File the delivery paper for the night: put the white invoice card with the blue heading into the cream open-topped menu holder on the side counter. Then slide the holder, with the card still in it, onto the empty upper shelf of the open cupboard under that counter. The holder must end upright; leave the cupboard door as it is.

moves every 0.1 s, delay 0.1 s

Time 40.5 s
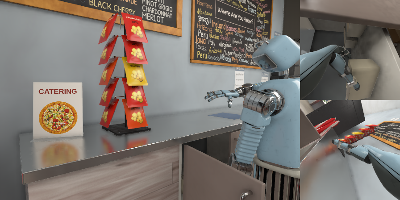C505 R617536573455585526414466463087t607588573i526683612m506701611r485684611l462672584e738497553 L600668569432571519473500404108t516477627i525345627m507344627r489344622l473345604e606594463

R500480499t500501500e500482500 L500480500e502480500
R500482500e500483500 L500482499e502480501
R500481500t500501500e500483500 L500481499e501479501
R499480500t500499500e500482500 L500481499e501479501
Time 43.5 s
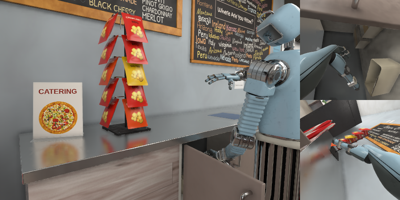C505 R617508573455585526414466463088t607588573i526683612m506701611r485684611l462672584e738471554 L600640569432571519473500404108t516477627i525345627m507344627r489344622l473345604e608562464

Rt500501500
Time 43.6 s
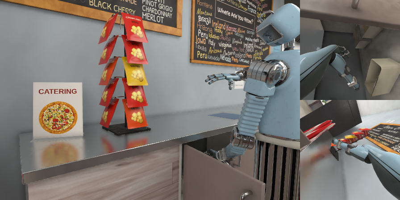C505 R617508573455585526414466463088t607587573i526683612m506701611r485684611l462672584e738471554 L600640569432571519473500404108t516477627i525345627m507344627r489344622l473345604e608562464

hold
Rt500501500
Rt500499500
Rt500499500
hold
Rt500501500
hold
Rt500501500
Rt500499500
hold
hold
Rt500501500
hold
Rt500501500
Rt500499500
hold
Rt500499500
Rt500501500
hold
Rt500501500
Rt500499500
Rt500499500
hold
Rt500501500
hold
Rt500501500
Rt500499500
hold
hold
Rt500501501
hold
Rt500501500
hold
Rt501499500
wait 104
done
